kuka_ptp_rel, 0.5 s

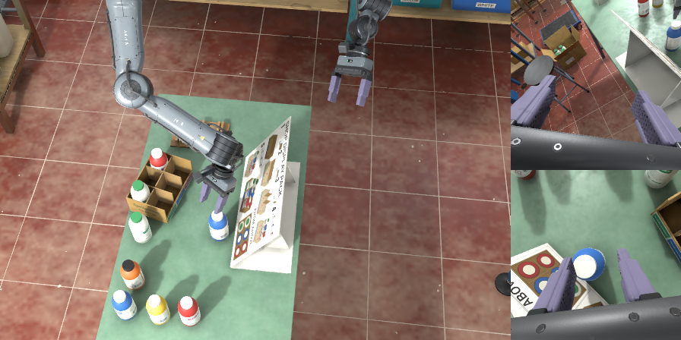R joints 48 24 -74 65 -75 -58 14, 504 -260 177, 15 -41 -90, -94 -34 0, 52. L joints 36 69 -60 119 -21 -13 -147, 511 189 423, 60 -58 -55, -80 -37 -48, 94. Torso joints 723. Base. Camera 1425 -556 1857, -48 24 -84, 46 89 -2

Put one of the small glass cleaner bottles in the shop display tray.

R: PTP_REL {A1 1.68, A2 -5.74, A3 2.19, A4 -9.73, A5 -0.81, A6 0.32, A7 2.15}
